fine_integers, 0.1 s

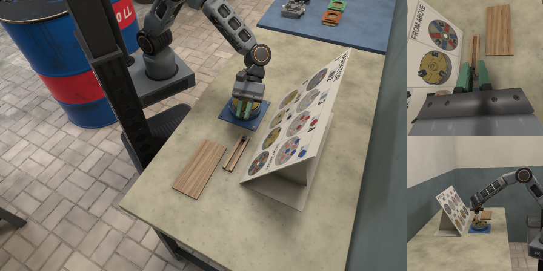R 116 -538 106, -63 -50 -59, -62 79 0, 15. Base. Camera -248 -947 706, 28 54 -79, 85 -53 -5
11636,-53810,10646,7259,-21003,3775,1508,0,0,0

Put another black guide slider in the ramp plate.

15034,-50258,10910,8525,-20632,4422,17,9,-1,-1
